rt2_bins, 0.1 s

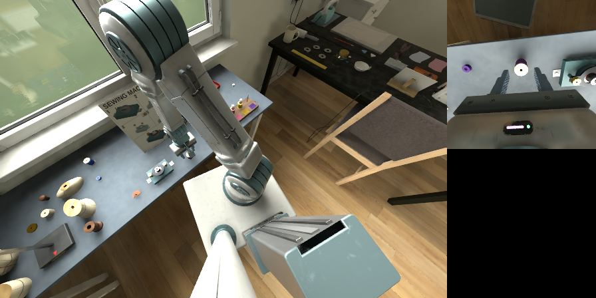R 336 161 63, 1 1 -100, -29 96 0, 52. Base. Camera -22 124 764, 39 -18 -90, -42 -91 0

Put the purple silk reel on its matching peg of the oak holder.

0 128 128 121 128 128 128 135 128 128 128
